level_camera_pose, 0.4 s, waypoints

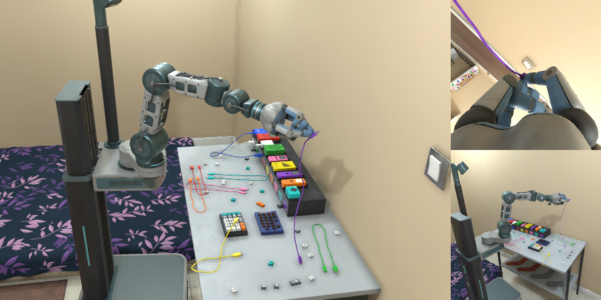R 267 598 1277, 85 18 -49, 16 -98 -9, 0, tips 0 21 128, 9 0 153, 0 -19 96, -9 0 153. Base. Camera 1115, 1 46 89, 100 -2 0
R567650569585518451516402491000t500500500i500500500m500500500r500500500 B500500500

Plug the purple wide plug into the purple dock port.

R559659573589527462525404490000t500506493i483500488m500495502r517500488
